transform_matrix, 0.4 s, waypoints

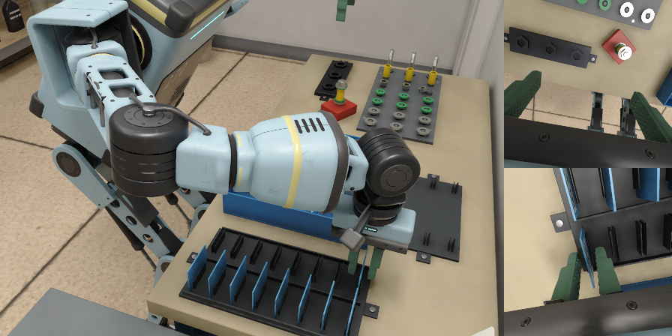R 595 -364 48, -1 0 -100, -100 1 1, 20. L 419 260 245, -1 0 -100, 0 -100 0, 110. Base. Camera 605 -908 631, -27 75 -60, 94 34 0
right matrix: -0.007 -1.000 -0.005 0.595 -1.000 0.007 -0.002 -0.364 0.002 0.005 -1.000 0.048; gripper: 0.020
left matrix: 1.000 0.002 -0.006 0.419 0.002 -1.000 0.003 0.260 -0.006 -0.003 -1.000 0.245; gripper: 0.110
base: 0.000 0.000 0.000

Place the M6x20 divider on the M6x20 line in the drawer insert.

right matrix: -0.007 -1.000 -0.005 0.595 -1.000 0.007 -0.002 -0.364 0.002 0.005 -1.000 0.049; gripper: 0.000
